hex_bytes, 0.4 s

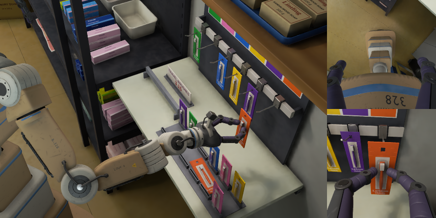R 236 896 766, 87 20 44, 45 0 -89, 15, tips 0 -15 146, 0 16 147. L -471 687 1048, 0 100 0, 89 0 -45, 126, tips 0 75 146, 0 -74 147. Base. Camera 1124, 1 73 68, 100 -1 0

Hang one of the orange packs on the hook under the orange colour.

7D181C838800800800FF98008008008008008007FE7FC7FF800800800000800800800800800800800800800
